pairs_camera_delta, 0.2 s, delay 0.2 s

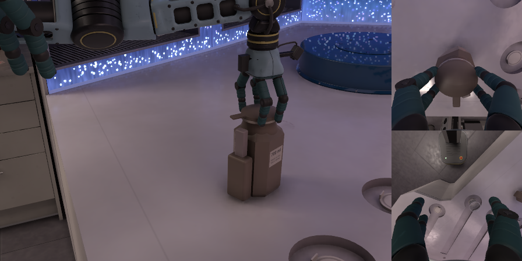R -196 -43 392, 3 91 42, 39 -40 83, 112, tips 19 -66 131, 19 66 131, -19 66 131, -19 -66 131. L 132 -39 874, 3 90 43, 38 38 -84, 61, tips 19 38 130, 19 -40 131, -19 -39 131, -19 38 131. Camera 517, -3 -91 -42

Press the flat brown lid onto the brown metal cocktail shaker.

R: position x=+0 y=+0 z=+0 rotation rx=+0.0 ry=+0.0 rz=+0.0 | L: position x=+0 y=+1 z=+1 rotation rx=+0.1 ry=+0.0 rz=-0.1 grip=-15 thumb thumb_x=-1 thumb_y=-31 thumb_z=-8 index index_x=+2 index_y=+49 index_z=-18 middle middle_x=+2 middle_y=+50 middle_z=-19 ring ring_x=+2 ring_y=-47 ring_z=-18
